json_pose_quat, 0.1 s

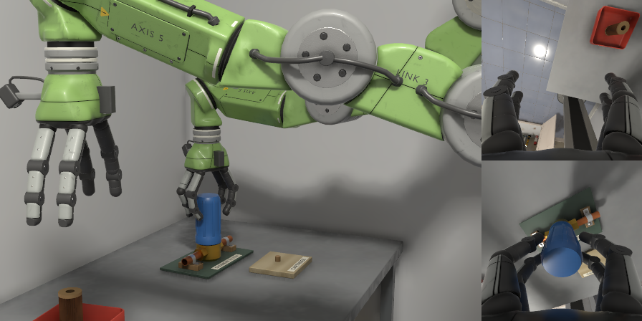R 605 -445 977, 0 0 -100, -67 -74 0, 53, tips 19 -35 146, 18 34 146, -18 35 146, -18 -35 146. L 619 179 1144, 0 0 -100, 0 -100 0, 126, tips 18 74 147, 18 -74 147, -18 -74 147, -18 74 147. Base. Camera 297 887 1318, 17 -97 -17, -98 -17 0
{"right": {"position": [0.605, -0.445, 0.977], "rotation": [0.002, 0.934, -0.358, -0.002], "gripper": 0.053, "thumb": [0.019, -0.035, 0.146], "index": [0.018, 0.034, 0.146], "middle": [-0.018, 0.035, 0.146], "ring": [-0.018, -0.035, 0.146]}, "left": {"position": [0.619, 0.179, 1.144], "rotation": [0.000, -1.000, 0.000, 0.001], "gripper": 0.126, "thumb": [0.018, 0.074, 0.147], "index": [0.018, -0.074, 0.147], "middle": [-0.018, -0.074, 0.147], "ring": [-0.018, 0.074, 0.147]}, "base": [0.000, 0.000, 0.000]}

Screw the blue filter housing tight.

{"right": {"rotation": [0.002, 0.941, -0.338, -0.002], "index": [0.018, 0.035, 0.146]}}
